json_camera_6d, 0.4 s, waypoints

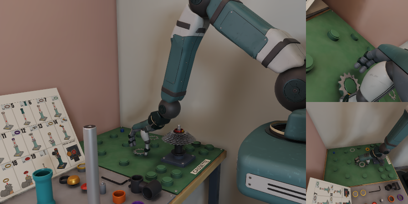R -55 180 985, -11 94 33, -68 -31 66, 65, tips 15 6 124, 21 87 125, 4 87 126. Base. Camera 405, -1 -98 -20
{"arm": {"position": [-0.055, 0.180, 0.985], "rotation": [-0.724, 0.146, -0.674, -0.680, -0.313, 0.663], "gripper": 0.065, "thumb": [0.015, 0.006, 0.124], "index": [0.021, 0.087, 0.125], "middle": [0.004, 0.087, 0.126]}, "base": [0.000, 0.000, 0.000]}

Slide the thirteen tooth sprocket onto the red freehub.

{"arm": {"position": [-0.052, 0.180, 0.988], "rotation": [-0.730, 0.145, -0.667, -0.674, -0.314, 0.669], "gripper": 0.063, "thumb": [0.015, 0.009, 0.124], "index": [0.021, 0.087, 0.125], "middle": [0.004, 0.087, 0.126]}, "base": [0.000, 0.000, 0.000]}
